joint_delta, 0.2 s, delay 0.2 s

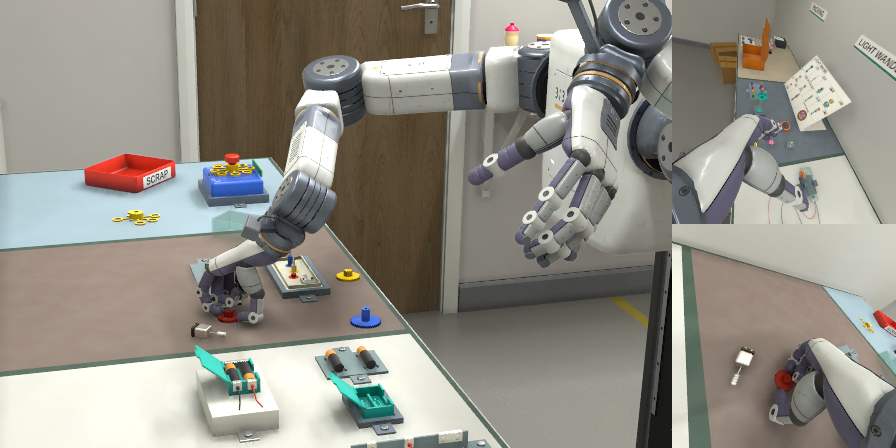R joints 84 29 -105 98 -134 86 -55, 599 -138 -4, 10 9 -99, 70 -71 0, 18, tips 17 23 106, 17 69 107, 6 44 74, -10 40 66, -21 39 60. L joints 3 85 36 129 60 -105 135, 447 473 350, 77 -12 -63, 2 -98 21, 96, tips 15 12 123, 21 -106 124, 4 -106 125, -13 -107 122, -28 -104 102. Torso joints 619. Base. Camera 853 1369 652, -25 -92 -31, -96 26 1

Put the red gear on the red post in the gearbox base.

R500500500500500500500492t500503500i501493500m500500499r500500501l500500500
